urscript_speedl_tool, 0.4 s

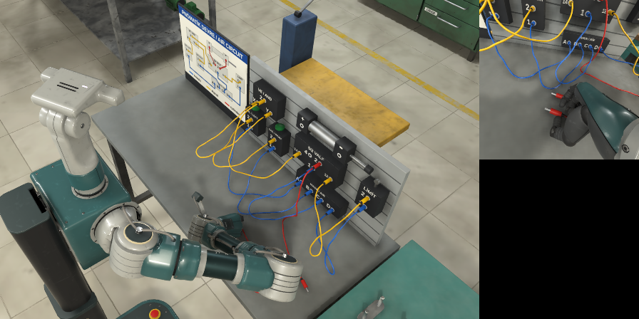R -42 1268 848, -14 90 41, 94 0 34, 10, tips 17 29 106, 17 65 108, 7 43 74, -10 41 66, -21 39 60. Base. Camera 1277, 0 74 67, 100 0 0

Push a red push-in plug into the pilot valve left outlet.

speedl(in_tool([-0.005, -0.001, 0.019, -0.01, 0.00, 0.03]), a=5)
rq_move(227)
set_thumb([0.000, 0.000, 0.000])
set_index([0.000, 0.000, 0.000])
set_middle([0.000, 0.000, 0.000])
set_ring([0.000, 0.000, 0.000])
set_little([0.000, 0.000, 0.000])
set_base([0.000, 0.000, 0.000])
